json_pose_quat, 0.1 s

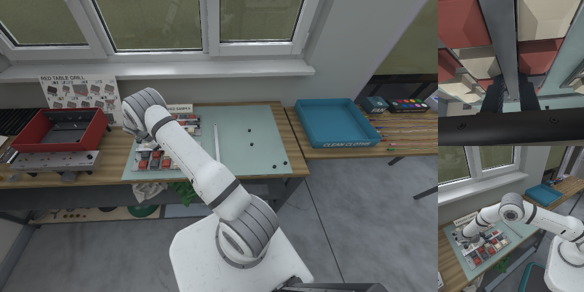R 616 78 45, -27 -59 -76, 91 -42 0, 18. Base. Head -27 52. Camera -9 116 793, 55 -28 -79, -46 -89 0
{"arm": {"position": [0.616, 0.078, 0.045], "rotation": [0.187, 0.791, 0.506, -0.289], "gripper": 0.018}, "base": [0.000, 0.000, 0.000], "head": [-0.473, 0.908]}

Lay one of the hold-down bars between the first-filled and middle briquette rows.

{"arm": {"position": [0.616, 0.078, 0.046], "rotation": [0.190, 0.792, 0.505, -0.287], "gripper": 0.028}}
